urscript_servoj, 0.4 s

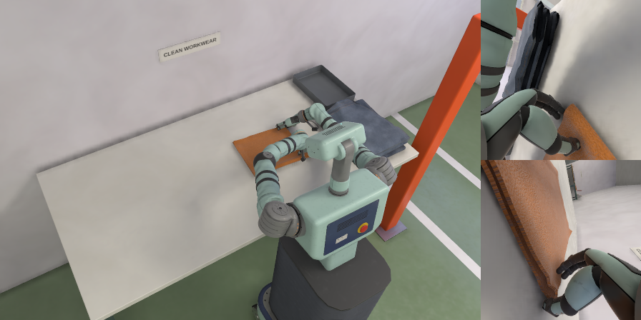R joints 57 32 -12 46 103 -73 -81, 699 -241 16, 53 10 -84, 11 98 18, 43, tips 11 12 104, 18 67 105, 4 67 105. L joints 97 -1 -90 54 91 -42 -8, 506 -235 16, 37 6 -93, 3 100 8, 43, tips 12 -11 105, 17 -67 105, 3 -67 105. Torso joints 213. Base. Camera -558 770 1554, 57 -34 -75, -49 -87 3
servoj([1.0009, 0.5580, -0.2019, 0.8062, 1.8038, -1.2666, -1.4220]) # right
rq_move(120) # right
set_thumb([0.011, 0.012, 0.104]) # right
set_index([0.018, 0.067, 0.105]) # right
set_middle([0.004, 0.067, 0.105]) # right
servoj([1.6890, -0.0192, -1.5646, 0.9437, 1.5942, -0.7303, -0.1322]) # left
rq_move(119) # left
set_thumb([0.012, -0.011, 0.105]) # left
set_index([0.017, -0.067, 0.105]) # left
set_middle([0.003, -0.067, 0.105]) # left
set_torso([0.213])
set_base([0.000, 0.000, 0.0000])

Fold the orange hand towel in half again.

servoj([1.0100, 0.5580, -0.2078, 0.7893, 1.7991, -1.2758, -1.4322]) # right
rq_move(205) # right
set_thumb([0.014, 0.031, 0.101]) # right
set_index([0.018, 0.054, 0.103]) # right
set_middle([0.004, 0.060, 0.103]) # right
servoj([1.6856, -0.0344, -1.5624, 0.9206, 1.6008, -0.7345, -0.1453]) # left
rq_move(197) # left
set_thumb([0.014, -0.029, 0.102]) # left
set_index([0.017, -0.056, 0.104]) # left
set_middle([0.003, -0.060, 0.104]) # left
set_base([0.000, 0.000, 0.0001])
